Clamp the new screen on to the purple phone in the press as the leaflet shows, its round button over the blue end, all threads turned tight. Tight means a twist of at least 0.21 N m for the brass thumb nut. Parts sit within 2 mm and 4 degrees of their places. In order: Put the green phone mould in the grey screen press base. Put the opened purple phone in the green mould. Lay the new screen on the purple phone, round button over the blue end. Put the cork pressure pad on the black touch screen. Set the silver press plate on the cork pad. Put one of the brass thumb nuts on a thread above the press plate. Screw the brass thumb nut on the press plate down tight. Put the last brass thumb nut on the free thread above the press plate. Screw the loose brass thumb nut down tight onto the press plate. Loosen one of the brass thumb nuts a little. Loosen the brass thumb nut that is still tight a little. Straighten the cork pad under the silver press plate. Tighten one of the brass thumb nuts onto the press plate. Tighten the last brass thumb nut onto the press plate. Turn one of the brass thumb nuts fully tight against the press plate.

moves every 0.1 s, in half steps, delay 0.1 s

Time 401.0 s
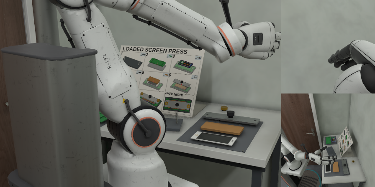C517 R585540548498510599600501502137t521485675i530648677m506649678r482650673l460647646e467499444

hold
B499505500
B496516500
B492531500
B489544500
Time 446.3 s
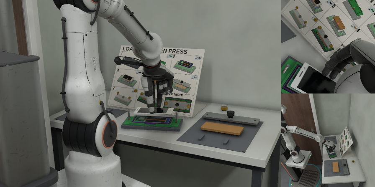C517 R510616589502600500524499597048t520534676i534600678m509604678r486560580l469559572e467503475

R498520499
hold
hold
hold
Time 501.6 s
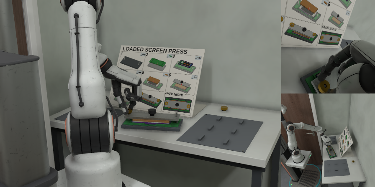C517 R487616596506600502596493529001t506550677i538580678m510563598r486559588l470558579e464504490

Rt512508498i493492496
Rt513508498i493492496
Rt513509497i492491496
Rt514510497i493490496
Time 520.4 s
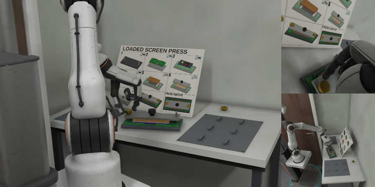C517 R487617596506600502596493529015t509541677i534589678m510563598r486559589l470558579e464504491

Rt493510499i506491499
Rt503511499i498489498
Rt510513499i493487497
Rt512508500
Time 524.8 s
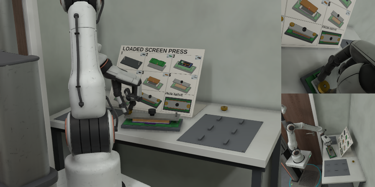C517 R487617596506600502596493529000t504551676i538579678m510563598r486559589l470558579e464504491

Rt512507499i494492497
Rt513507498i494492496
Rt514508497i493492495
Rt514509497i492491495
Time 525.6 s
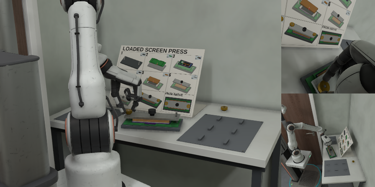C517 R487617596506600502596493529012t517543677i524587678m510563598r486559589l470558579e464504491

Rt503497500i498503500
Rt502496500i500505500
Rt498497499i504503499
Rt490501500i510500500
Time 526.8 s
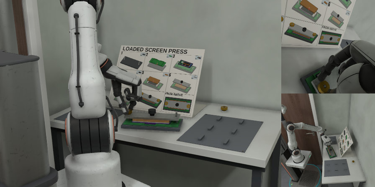C517 R487617596506600502596493529000t504550677i538580678m510563598r486559589l470558579e464504491

Rt513508498i494492496
Rt514508498i493492496
Rt515509497i492491495
Rt515511497i492490496
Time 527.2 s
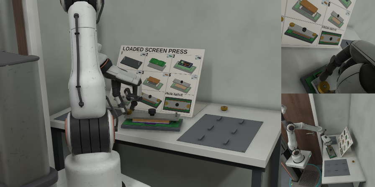C517 R487617596506600502596493529008t510545677i532585679m510563598r486559589l470558579e464504491

Rt514512496i494489495
Rt511513496i495488496
Rt509514496
Rt502498500i498502500
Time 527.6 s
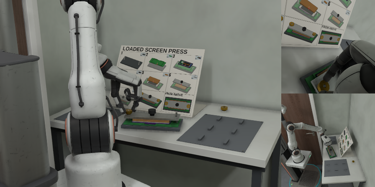C517 R487617595506600502596493529011t521543677i522587678m510563598r486559589l470558579e464504491

Rt501495500i500505500
Rt499495500i502505500
Rt492498500i507502500
Rt485503500i513497500
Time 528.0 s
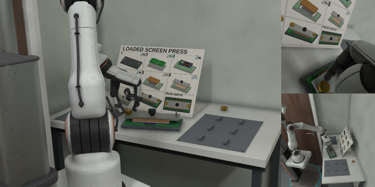C517 R487617596506600502595493529018t521539677i523592678m510563598r486559589l470558579e464504491

Rt482508500i516492500
Rt488510500i512491500
Rt497510499i503491499
Rt507512499i496488497
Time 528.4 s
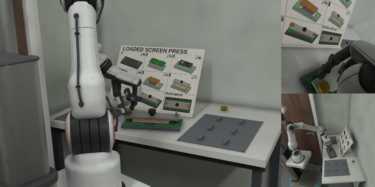C517 R487617596506600502596493529003t502548677i541582678m510563598r486559589l470558579e464504491

Rt511513498i493487496
Rt512507500i495491498
Ri494492497
Rt512507499i494493497
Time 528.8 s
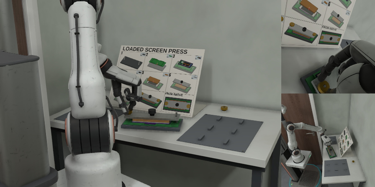C517 R487617596506600502596493529000t505550677i537579678m510563598r486559589l470558579e464504491

Rt513507498i494492496
Rt514508497i493492496
Rt515509497i493491496
Rt515511497i493490496
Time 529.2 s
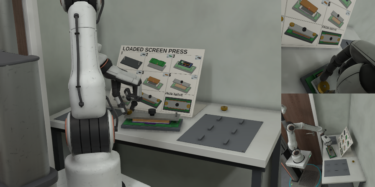C517 R487617596506600502596493529008t512545677i530585679m510563598r486559589l470558579e464504491

Ri494489496
Rt511514496
Rt505499499i497502499
Rt503496499i499504499
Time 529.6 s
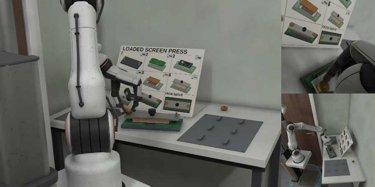C517 R487617596506600502595493529012t519543677i523587678m510563598r486559589l470558579e464504491

Rt501496500i499505500
Rt495497500i504503500
Rt488501500i511499500
Rt483506500i516494500
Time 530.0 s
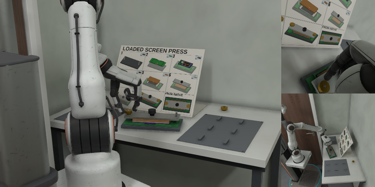C517 R487617596506600502596493529018t518538677i525592678m510563598r486559589l470558579e464504491

Rt485509500i515491500
Rt493510500i507491500
Rt503512499i498489498
Rt510513499i493487497
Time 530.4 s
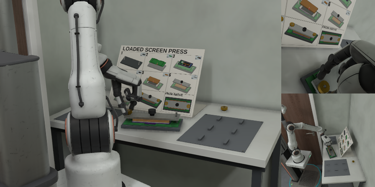C517 R487617596506600502596493529003t502548677i541582678m510563598r486559589l470558579e464504491

Rt512508499
Ri495492497
Rt512507499i494492496
Rt513507499i493492496
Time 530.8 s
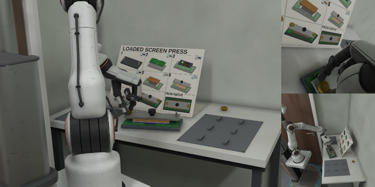C517 R487617596506600502596493529002t505549677i537580678m510563598r486559589l470558579e464504491

Rt514508498i493492496
Rt515509497i493491496
Rt515510497i493490496
Rt515512497i493489496
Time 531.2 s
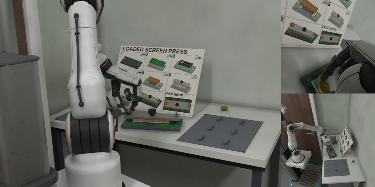C517 R487617596506600502596493529010t512544677i529586679m510563598r486559589l470558579e464504491

Rt513514496
Rt506500499i496500499
Rt502498499i498503499
Rt500496500i499505500
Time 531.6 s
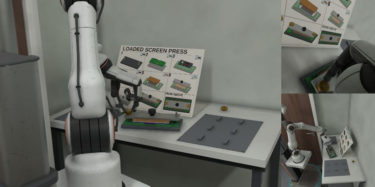C517 R487617595506600502596493529013t521542677i522588678m510563598r486559589l470558579e464504491

Rt498497500i502503500
Rt491499500i509501500
Rt485504500i515496500
Rt483509500i516492500
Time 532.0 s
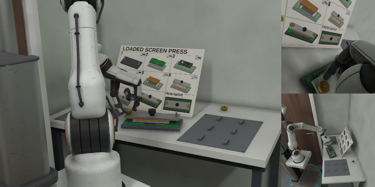C517 R487617596506600502596493529017t512539677i532590678m510563598r486559589l470558579e464504491

Rt490510500i510491500
Rt499511500i501490499
Rt508512499i495488497
Rt511513498i493487496
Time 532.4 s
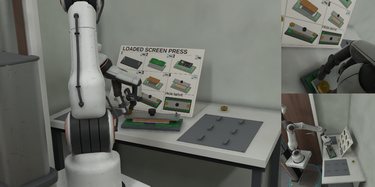C517 R487617596506600502596493529000t503551677i539579678m510563598r486559589l470558579e464504491

Rt512507499i495492497
Ri495492497
Rt512507499i494493497
Rt513508498i493492496
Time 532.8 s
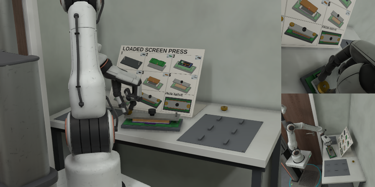C517 R487617596506600502596493529003t507549677i536581678m510563598r486559589l470558579e464504491

Rt514509497i493492496
Rt514510497i492491496
Rt514511496i493490496
Rt512512496i494489496
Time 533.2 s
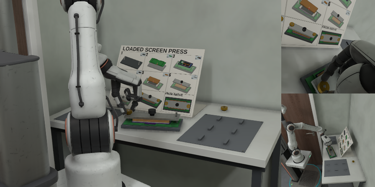C517 R487617596506600502595493529010t515544677i527586678m510563598r486559589l470558579e464504491

Rt510514496
Rt504499500i498502500
Rt502496500i500505500
Rt500496500i500505500
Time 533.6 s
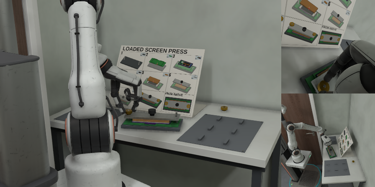C517 R487617596506600502595493529014t521541677i522589678m510563598r486559589l470558579e464504491

Rt494498500i506503500
Rt486502500i512498500
Rt482507500i516493500
Rt486509500i513491500
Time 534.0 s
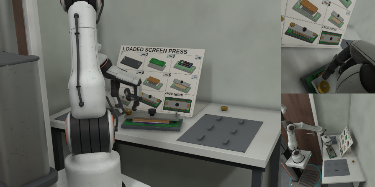C517 R487617596506600502596493529016t511540677i532590678m510563598r486559589l470558579e464504491

Rt496510499i505491499
Rt505512499i497489498
Rt510513498i493487496
Rt512508500i494491498
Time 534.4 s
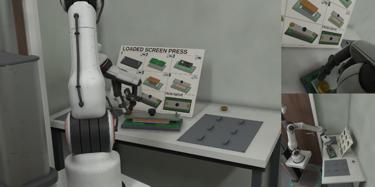C517 R487617596506600502596493529000t504551677i539579678m510563598r486559589l470558579e464504491

Ri495492497
Rt512507499i495492497
Rt513507498i494492496
Rt514508497i493492496
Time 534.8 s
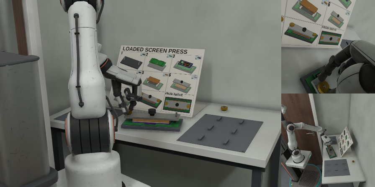C517 R487617596506600502596493529003t507548677i536581678m510563598r486559589l470558579e464504491

Rt515509497i492492496
Rt515510497i492490496
Rt515512497i494489496
Rt513514496i496488496
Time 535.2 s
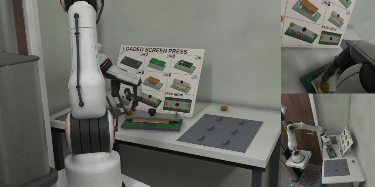C517 R487617596506600502596493529011t514543677i526586679m510563598r486559589l470558579e464504491

Rt506500499i497501499
Rt502497499i499503499
Rt500496500i500505500
Rt497497500i504503500
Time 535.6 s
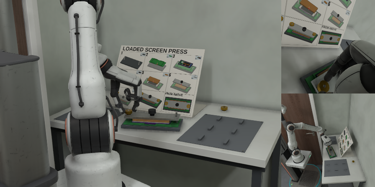C517 R487617596506600502595493529016t521540676i522590678m510563598r486559589l470558579e464504491

Rt490500500i510500500
Rt483506500i515495500
Rt483509500i515491500
Rt491510500i508491500
